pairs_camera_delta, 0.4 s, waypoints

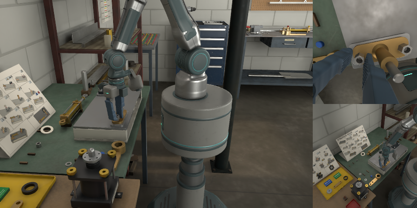R -162 49 1134, 1 91 41, 54 -35 76, 28. Base. Camera 1441, 0 -91 -41

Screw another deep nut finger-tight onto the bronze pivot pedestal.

position x=-4 y=+1 z=-1 rotation rx=+0.1 ry=-14.7 rz=-6.8 grip=-28
